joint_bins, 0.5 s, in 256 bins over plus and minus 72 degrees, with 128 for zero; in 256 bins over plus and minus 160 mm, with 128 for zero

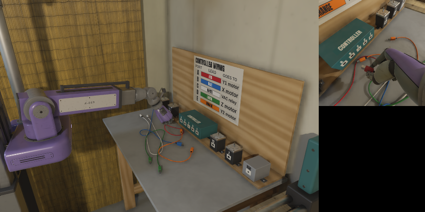R joints -15 82 60 -13 -56 100, 684 155 87, 29 54 -79, 39 -82 -41, 0, tips 17 39 122, 16 63 122, 7 33 71, -8 29 64, -17 31 56. Torso joints 709. Base. Camera 253 -1021 716, 28 88 -39, 95 -32 -4

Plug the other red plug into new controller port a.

142 123 157 195 122 115 0 129 133 125 129 124 125 128 128 127 128 128 128 128 128 128 128 128 128 128
